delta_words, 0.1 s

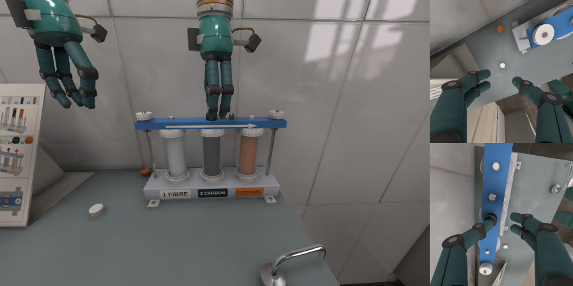R -2 58 320, -1 100 3, 23 4 -97, 29, tips 0 -23 144, 12 23 147, -12 23 146. L -252 37 295, 1 100 0, 90 -1 -43, 37, tips 0 28 145, 12 -27 147, -12 -27 147. Base. Camera 1077, 0 39 92, 100 0 0

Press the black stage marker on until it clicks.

R right 1 down 13 near 2 tipnear 2 open 4t500496504i500500500m500500500 L up 2 away 1 tipaway 0 open 1t500500500i500500500m500500500 B500500500
